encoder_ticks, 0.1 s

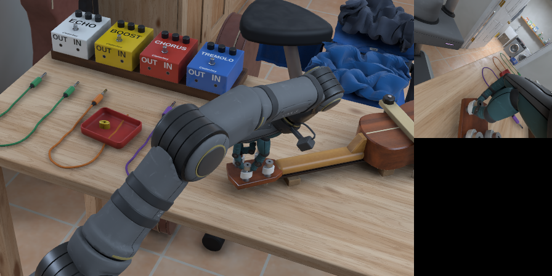R joints 18 38 13 68 22 97 -126, 485 3 78, 0 0 -100, -47 88 0, 2, tips 13 30 104, 13 52 105, 6 37 53. Torso joints 403. Base. Camera -300 -484 878, 62 47 -63, 63 -77 5
2253,2477,2195,2820,2302,3152,617,2,13,30,104,13,52,105,6,37,53,403,0,0,2048

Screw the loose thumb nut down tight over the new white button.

2267,2333,2131,3033,2440,2932,805,0,14,40,101,15,42,102,6,37,53,403,0,0,2048
